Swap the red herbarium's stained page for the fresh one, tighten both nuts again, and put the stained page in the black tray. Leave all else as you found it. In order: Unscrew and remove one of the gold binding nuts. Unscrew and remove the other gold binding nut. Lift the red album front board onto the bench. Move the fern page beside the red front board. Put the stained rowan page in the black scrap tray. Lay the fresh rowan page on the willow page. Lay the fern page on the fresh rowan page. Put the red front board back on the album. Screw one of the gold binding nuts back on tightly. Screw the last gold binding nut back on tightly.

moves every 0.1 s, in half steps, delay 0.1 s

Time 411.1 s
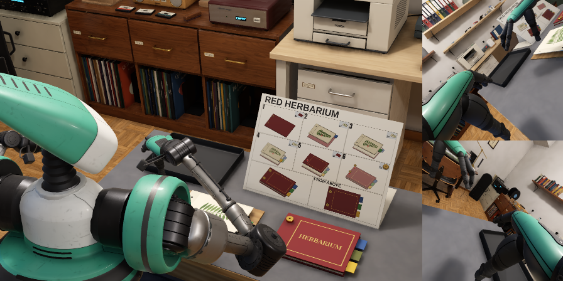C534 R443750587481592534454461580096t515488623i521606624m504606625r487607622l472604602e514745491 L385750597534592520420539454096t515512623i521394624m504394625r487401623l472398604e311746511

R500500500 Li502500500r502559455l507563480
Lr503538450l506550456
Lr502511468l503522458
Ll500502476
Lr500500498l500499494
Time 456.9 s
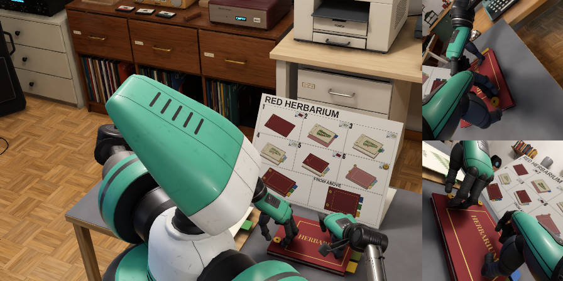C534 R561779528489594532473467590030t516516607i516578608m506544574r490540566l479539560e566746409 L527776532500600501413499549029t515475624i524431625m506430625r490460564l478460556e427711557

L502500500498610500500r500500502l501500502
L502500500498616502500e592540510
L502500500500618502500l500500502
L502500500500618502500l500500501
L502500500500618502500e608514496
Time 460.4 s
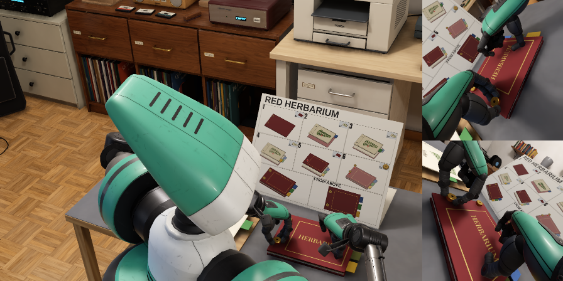C534 R561779528489594531473467590030t516516607i516578608m506544574r490540566l479539560e566746409 L527776531500600499424499434013t514467624i524439625m506439624r490459557l478459552e435723555

L502498500502438500500
hold
hold
Lt503486496i499508498m500506498r500499499
Lt503488497i499507498m500505498
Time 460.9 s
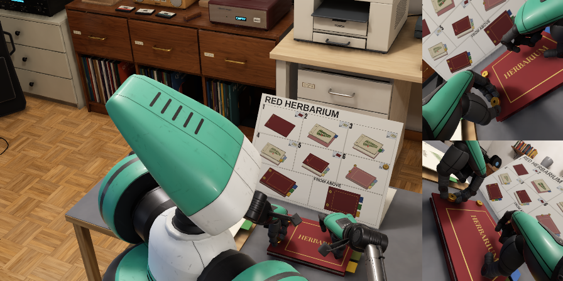C534 R561779528489594532472467590030t516516607i516578608m506544574r490540566l479539560e566746409 L527775531500600500454500411014t515468624i524439625m506439625r490458556l478458551e442729553

hold
L504498500
Lt502487496
Lt503486495m500506497
Lt503483494i498508497m500507497
Lt503481494i498509497m500508497
Lt502488496i499506498m500505498
L502498500500504500500t501497500i500501500m500501500
L502498500500520500500t500501500i500499500m500499500
L502498500500560500500t500501500i500498500m500498500
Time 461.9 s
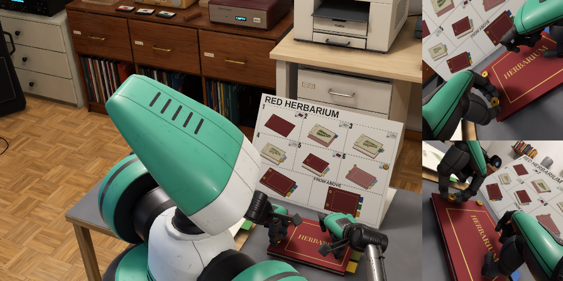C534 R561779528489594532472467590030t516516607i516578608m506544574r490540566l479539560e566746409 L527775531500600500452500412015t515469624i524439625m505439625r490457556l478458551e441728554

L500500500500596500500t500502500i500498500m500498500
L498500500500614500500t500502500i500497500m500498500
L498500500498614500500t500506500i500494500m500494500r500501502l500501501
L500498502498602498500t500505500i500494500r500502506l501502505
Rt501500500 L500498504498590498500t500503500m501496500r500501504l500501503
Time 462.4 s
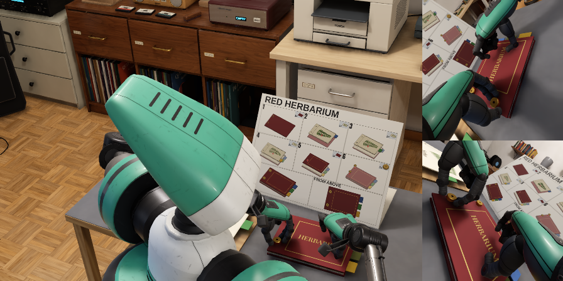C534 R561779528489594532472467590030t516516607i516578608m506544574r490540566l479539560e566746409 L527775531498600500402499479025t515474625i524434625m505433625r490458557l478459552e425711556

L500500504498586498500r500501503l501501505
L502500504498584498500r500501505l501501504
L502500504498584498500l501501504
L502500504500590500500r500500504e538518510
L502500502500602500500l500500501
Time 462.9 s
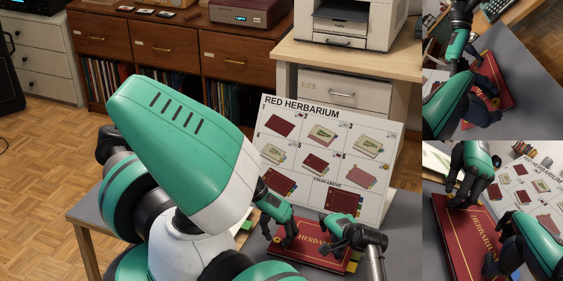C534 R561779528489594531472467590029t516516607i516578608m506544574r490540566l479539560e566746409 L528775532500600501415499552030t515476624i524431625m506431625r490460565l479461559e428711557

L502500500498610500500l500500501
L502500498498616502500
L502500500500618502500e604532506
L502500500500618502500
Rt500499501 L500500500500618502500
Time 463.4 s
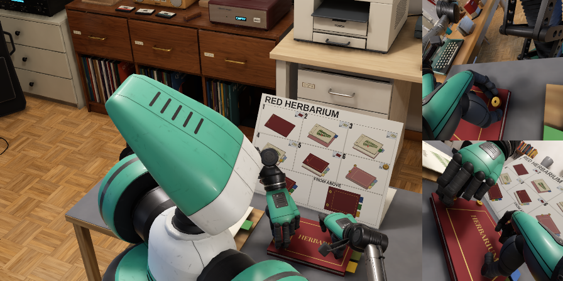C534 R561779528489594531472467590029t516516607i516578608m506544574r490540566l479539560e566746409 L528775532501600500496500600030t515476624i524431625m506431625r490460566l479461560e451720558

L500500500502620502500
L500500502502594502500
L500500502502548504500
L500500502502514504500
hold
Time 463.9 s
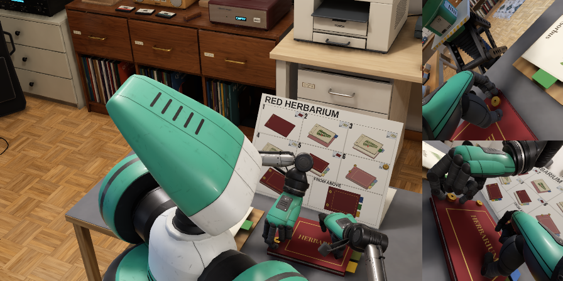C534 R561779528489594532473467590030t516516607i516578608m506544574r490540566l479539560e566746409 L528775531500600499564500577030t515476624i524431625m506431625r490460566l479461560e466722556

hold
hold
hold
Rt500499500 L498502500
hold
hold
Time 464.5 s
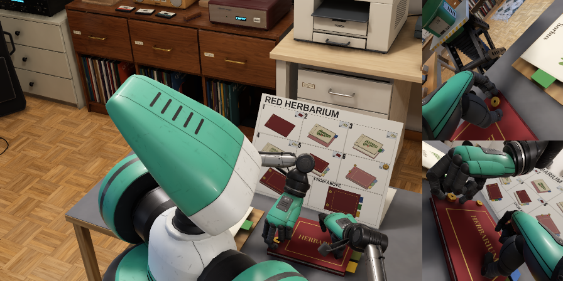C534 R561779528489594532473467590030t516516607i516578608m506544574r490540566l479539560e566746409 L528775531500600500565500576030t515476624i524431625m506431625r490460566l479461560e466722556

hold
L502500500500496500500t500497500i500503500m500503500
L502500500500492500500t500494500i500508500m500505500
L500500500500490500500i500505500m500505500e494494504
L500500500500490500500t500495500i500505500m500505500e492492504
L500500500500490500500t500496500i500504500m500505500
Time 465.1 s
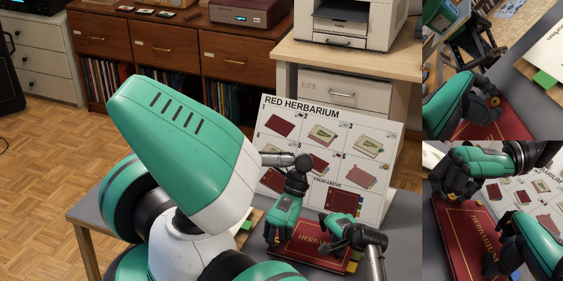C534 R561779528489594532473467590030t516516607i516578608m506544574r490540566l479539560e566746409 L528775531500600500561500580019t515471625i524437625m506436625r490460566l479461560e464721556

L500500500500484500500t500499500i500502500m500502500
L500502502500450500500t501493498i499503499m500503499r500500499l500500499
L500502502498410500500t502485495i499506498m499505497r500500497l500500497
L500500502498390498500t502480493i498509497m499508496l501500497
L498500500498386498500r500500497e396478506
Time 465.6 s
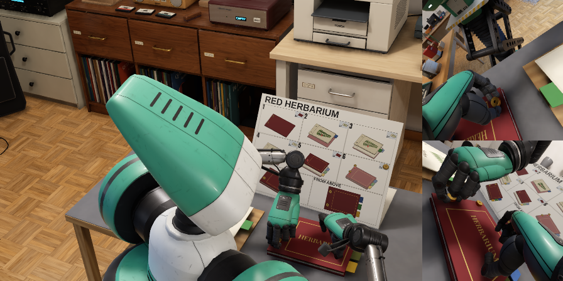C534 R561779528489594532473467590030t516516607i516578608m506544574r490540566l479539560e566746409 L528775531500600500520500598014t515468624i524438625m506439625r490460564l478461558e452721558

L500498498500384500500t503481493i498511496m500509496r500500497l501499498
L500498498498384500500t503481494l501499498
Rt500500499 L500498498498390498500r500500497l500500498
L500498498500396498500i498510497m500508497r500499497l500500498
L500500498500402498500
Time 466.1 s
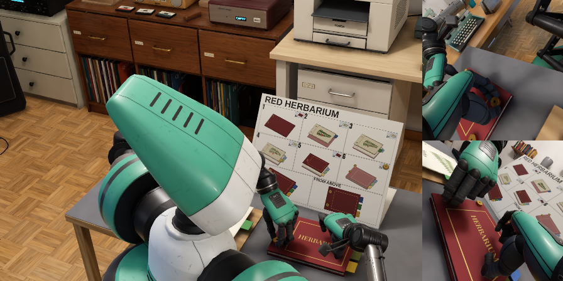C534 R561779528489594532473467590030t516516607i516578608m506544574r490540566l479539560e566746409 L527776532499600500429499570013t514468624i524439625m506439625r490460560l479460555e429712557

L500500498500410498500r500499497l500499498
Rt500499500 L500500496498414498500
L500500496498416500500
L500500496500416500500r500499499l500499499
L502500496500410500500
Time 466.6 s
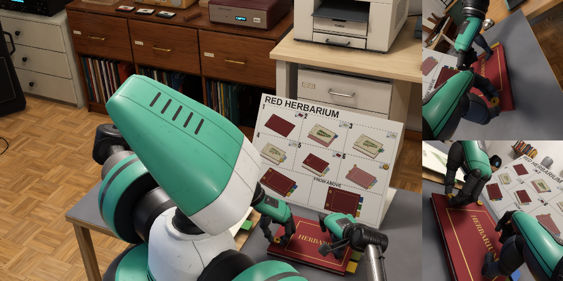C534 R561779528489594531473467590030t516516607i516578608m506544574r490540566l479539560e566746409 L527776531499600499400499499013t513467624i523439625m506439625r490459557l478459552e424710556

L502500498500398500500
L504500498502388500500m499510496r499499499l500500499
L504500498502384500500
L504498498502400500500e588580486
Rt501499500 L502498498502442500500
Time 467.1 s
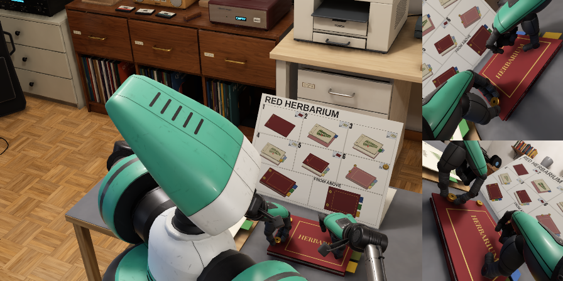C534 R561779528489594531473467590030t515516607i516578608m506544574r490540566l479539560e566746409 L527775531501600499441500420013t513467624i523439625m505439625r490457556l478458551e439728554

hold
L502500500
Lt505481493m500509496
L502500500500502502500t503488497i499506498m500505498
L502500500500504502500t500498500i500501500m500501500
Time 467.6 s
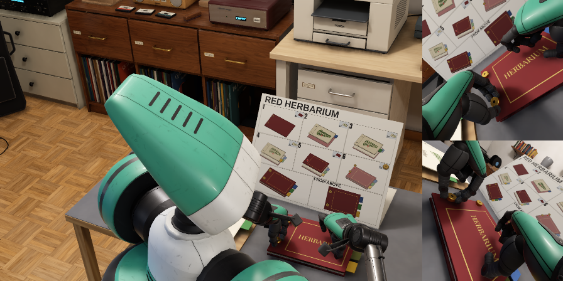C534 R561779528489594531473467590030t516516607i516578608m506544574r490540566l479539560e565746409 L527775531501600500454500411013t514467624i523439625m505439625r490457556l478458551e442730553

L502500500500524500500t500501500i500499500m500499500
L502500500500564500500t500501500i500498500m500498500
L500500500500600500500t500501500i500498500m500498500
L498500500498616500500t500502500i500497500m500498500
L496500502498614500500t500506500i500494500m500494500r500501502l501501502
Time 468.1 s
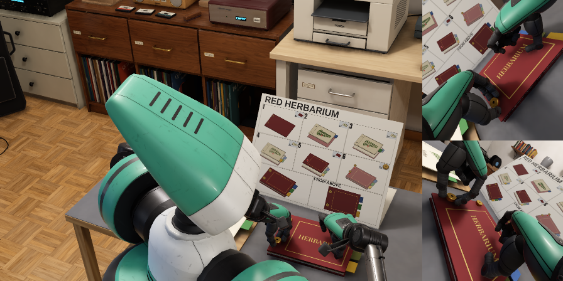C534 R561779528489594532473467590030t516516607i516578608m506544574r490540566l479539560e565746409 L528776531499600500417500445019t514470625i524437626m505436626r490457556l478458551e429717555

L500498502498600498500m501494500r500501503l500501503
L500498502498588496500t501504500r500502507l501503504
L502498504498584498500m501499500r500500505l501501505
L502500506500584498500r500500503
L502500504500584498500r500500502l500500503
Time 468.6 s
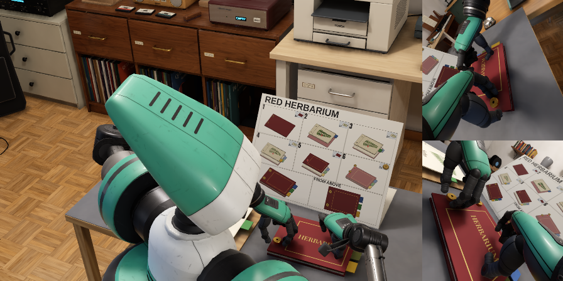C534 R561779528489594532473467590030t516516607i516578608m506544574r490540566l479539560e565746409 L527775531499600500403499526030t514476625i523431626m506430626r490459562l479461556e425709556

L502500502498592500500r500500502
L502500500498602500500l500500502
L502500500498612500500r500500502e580538512
L502500500500616500500
L502500502500618502500
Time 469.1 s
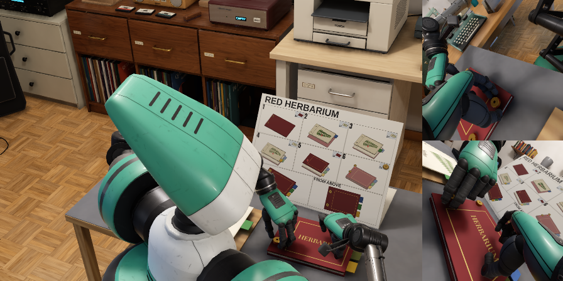C534 R561779528489594532472467590030t516516607i516578608m506544574r490540566l479539560e566746409 L527775531501600500458500591030t514476625i523431626m506431626r490459565l478461559e440717558

L502500500500618502500r500501501
L502500500502620502500e608516494
L500500500502618502500
L500500502502590504500
L500500502502544504500
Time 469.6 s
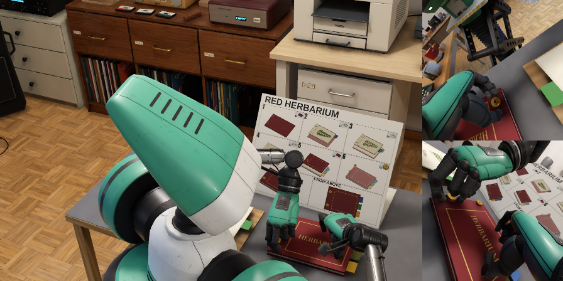C534 R561779528489594532473467590030t516516607i516578608m506544574r490540566l479539560e566746409 L528775531501600499556500583030t514476625i523431626m506431626r490460566l478461559e464722556

L500500502502512502500
hold
Lt501498500i500501500m500501500
L500500500502498500500t501494500i500506500m500506500
L500500502502494500500
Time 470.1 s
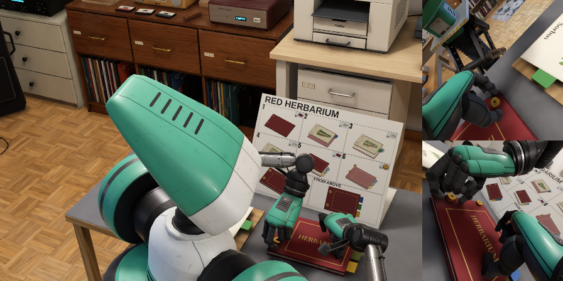C534 R561779528489594532472467590030t516516607i516578608m506544574r490540566l479539560e566746409 L528775531500600499565500576028t515475625i523432626m506431626r490460566l478461559e465722556

L500502502500490500500t500494500i500506500m500506500
L500502502500490500500t500495500i500505500m500505500
L500500500500490500500t500499499i500502499m500501499
L500500500500490500500t501492497i499504498m500504498r500500499l501500499
L500500502500464500500t501484494i499507497m500507496r500500497l501500497
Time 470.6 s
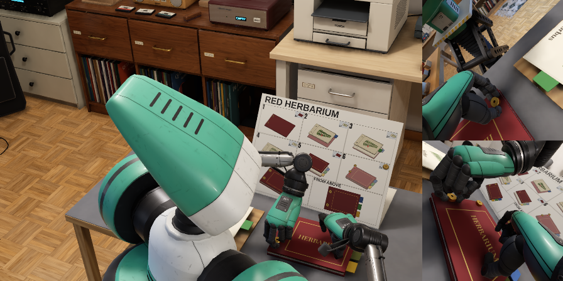C534 R561779528489594532472467590030t516516607i516578608m506544574r490540566l479539560e566746409 L528775531500600500558500581017t515470625i524438626m506437626r490460566l478461559e464722556

L500500502500424500500t502480493i499509497m499509496e442490510
L500500500498396500500t502482494r500500497
L500498500498386500500i498509497r500500497l501500498
L500498500498384498500m500508497l501499498
L500498500500384498500r500500497l500499498
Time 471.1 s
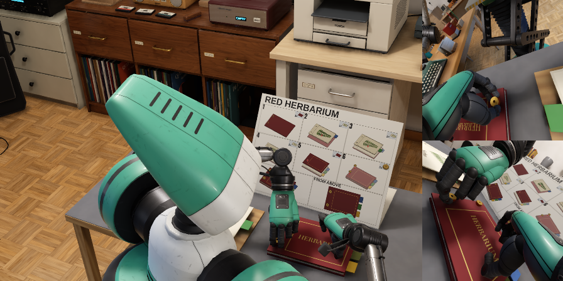C534 R561779528489594532473467590030t516516607i516578608m506544574r490540566l479539560e566746409 L528775531499600500487499599013t515467624i524439625m505439625r490460562l479460555e444719558

L500500500500388498500r500499497l500500498
Rt501500500 L500500498498394498500
L500498498498400498500r500499497l500499498
L500498498500408498500
L500500498500414498500
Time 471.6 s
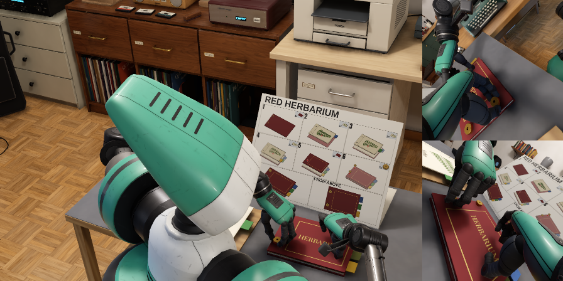C534 R561779528489594532472467590029t516516607i516578608m506544574r490540566l479539560e566746409 L527775531499600500412499548013t515467624i524439625m506439625r490459558l478459552e426710556

L500500498500416500500r500499499l500499499
L500500498500416500500
L502500498500414500500
L502500498500404500500r500499499
Rt500499500 L502500500502392500500
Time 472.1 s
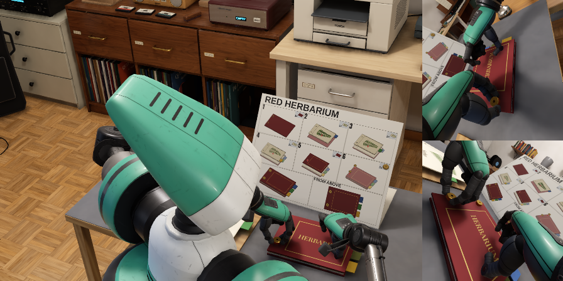C534 R561779528489594531472467590029t516516607i516578608m506544574r490540566l479539560e566746409 L527776531499600499403499474013t515467624i524439625m506439625r490458556l478458551e426714555

L504498500502386500500e580586494
L502498500502388500500
L502498500502424502500
L502500500502468502500
hold
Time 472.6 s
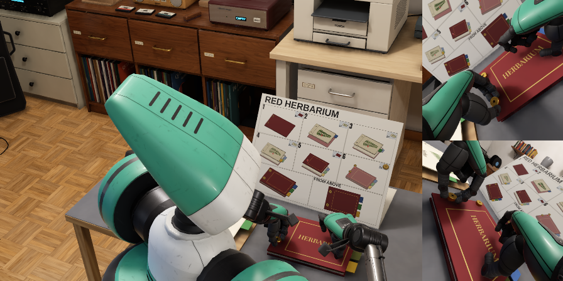C534 R561779528489594532473467590030t516516607i516578608m506544574r490540566l479539560e565746409 L527775531501600499454500411013t515467624i524439625m506439625r490458556l478458551e441730553

L500500500
hold
L500498500
L500496502
L502494502
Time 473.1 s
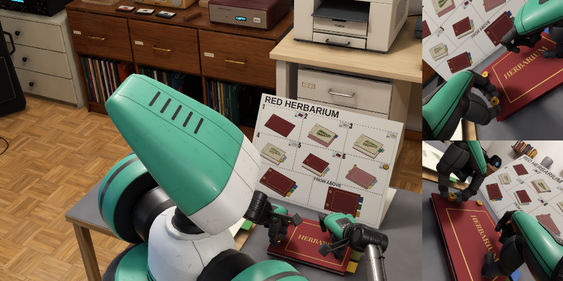C534 R561779528489594532473467590030t516516607i516578608m506544574r490540566l479539560e565746409 L527775531500600500454500411013t515467624i524439625m506439625r490458556l478458551e442730553

L502492500
hold
L500498500
hold
Rt501499500
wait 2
L500488498500508500500
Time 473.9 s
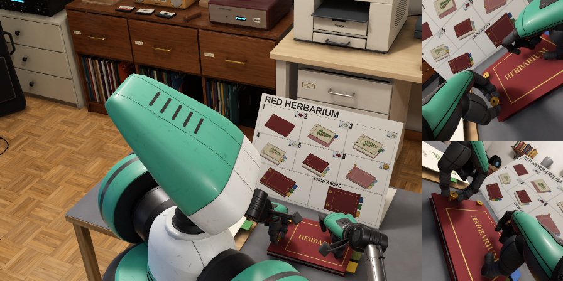C534 R561779528489594532473467590030t516516607i516578608m506544574r490540566l479539560e565746409 L527774531500600500454500411013t515467624i524439625m506439625r490458556l478458551e442730553

L498478496500518500500
L494480490500538500500
L492492484500556500500
L490498480500566500500
L490500480500570500500
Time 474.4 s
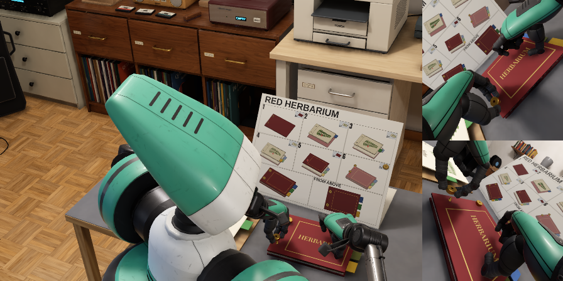C534 R561779528489594532472467590030t516516607i516578608m506544574r490540566l479539560e565746409 L526771528500600500425500434013t515467624i524439625m506439625r490458556l478458551e433722555

L490500480498570500500
L490500480498570500500
L490498482498570498500
L492498482498568498500
L492500482498566498500
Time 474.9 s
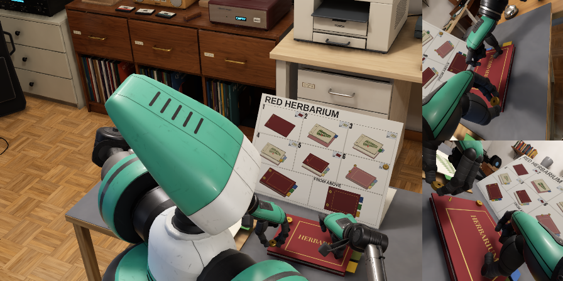C534 R561779528489594532472467590030t516516607i516578608m506544574r490540566l479539560e565746409 L523770523500600500401500489013t515467624i524439625m506439625r490458556l478458551e422709555

L492502482500566500500
L492502484500562500500
Rt501500500 L494506486498558498500
L494516488498550498500
L496526490500540500500
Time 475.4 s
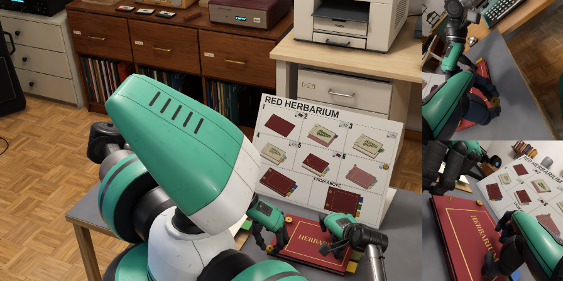C534 R561779528489594532472467590029t516516607i516578608m506544574r490540566l479539560e565746409 L521772519500600500409500541013t515467624i524439625m506439625r490458556l478458551e421707555

L498538494500524500500
L500542498
L500534500
L500520500
L500510500
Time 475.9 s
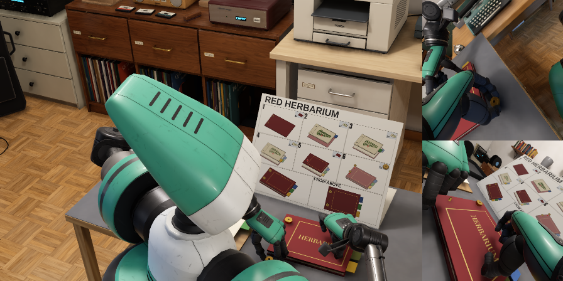C534 R561779528489594531472467590029t516516607i516578608m506544574r490540566l479539560e566746409 L521780518500600500414500550013t515467624i524439625m506439625r490458556l478458551e423711555

hold
Rt500499500
Lt504483495i498510497r499499500
Lt503487496i499508498m500506498
Lt501496499i500503499m500502499r500500499
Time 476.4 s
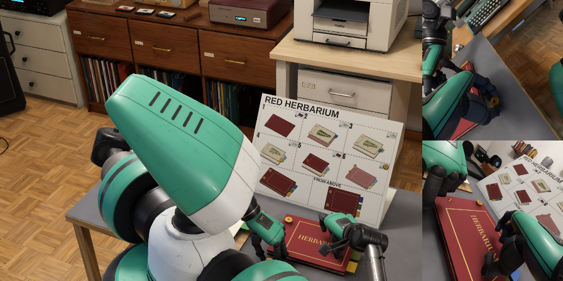C534 R561779528489594531472467590030t516516607i516578608m506544574r490540566l479539560e565746409 L521781518500600500414500550014t516467624i523438625m506439625r490457556l478458551e423711555

Lt499501500i500500499m500499500r501501500
Lt499501500i500499500m500499500
Lt499502500i500498500m500498500
Lt499502500i500498500m500498500
Lt499506500i499494500m500494500r500500501l500501501
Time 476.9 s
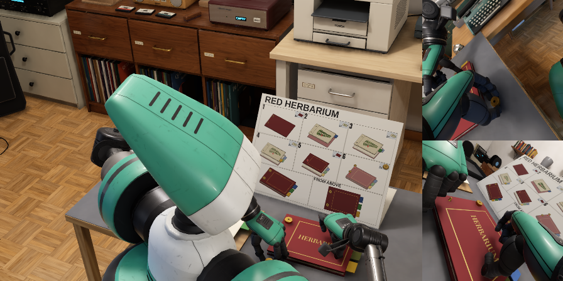C534 R561779528489594532473467590030t516516607i516578608m506544574r490540566l479539560e565746409 L521781518500600500414500550018t515470624i524436625m506436625r491458556l478458551e423711555

Lt500508500m500494500r500502503l500500503
Lt500508500i500496500r499501506l500501504
Lt500506500r499501504l501503504
L500496502r500500503l501502505
Rt501499501 L500480502r500500502
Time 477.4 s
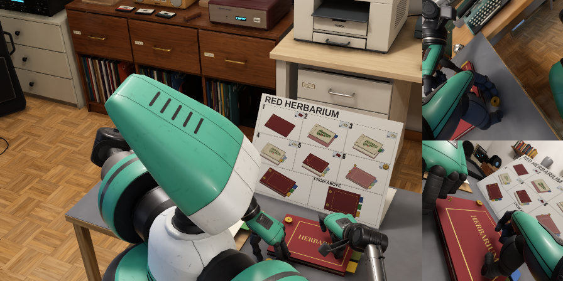C534 R561779528489594531473467590030t516516607i516578608m506544574r490540566l479539560e565746409 L521781518500600500414500550033t515479624i524431625m506430625r490460562l479461556e423711555

L502462502500502500500t500499500r500500502
L506448510500514502500t500498500r500500502l500500502
L510446520500530502500r500500502
Rt501499500 L518462534500548500500t500498500r500500502e532506512
L524484542500562500500r500500502
